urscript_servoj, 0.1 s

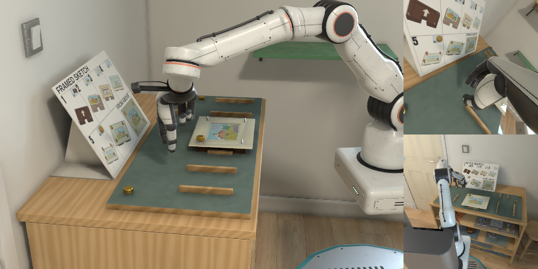R joints -17 36 69 -69 101 74, 716 59 102, -2 -2 -100, 14 -99 1, 32, tips 22 40 177, 33 93 178, 9 93 178, -14 57 92, -31 56 83. Torso joints 380. Base. Camera 709 1332 664, -6 -92 -39, -100 7 -1
servoj([-0.2996, 0.6336, 1.2016, -1.1985, 1.7705, 1.2960])
rq_move(194)
set_thumb([0.022, 0.040, 0.177])
set_index([0.033, 0.093, 0.178])
set_middle([0.009, 0.093, 0.178])
set_ring([-0.014, 0.057, 0.092])
set_little([-0.031, 0.056, 0.083])
set_torso([0.380])
set_base([0.000, 0.000, 0.0000])

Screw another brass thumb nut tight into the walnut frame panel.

servoj([-0.3396, 0.6689, 1.1430, -1.1558, 1.6200, 1.2055])
set_thumb([0.022, 0.040, 0.176])
set_index([0.034, 0.093, 0.178])
set_ring([-0.014, 0.057, 0.094])
set_little([-0.030, 0.056, 0.084])
set_base([0.000, 0.000, 0.0004])
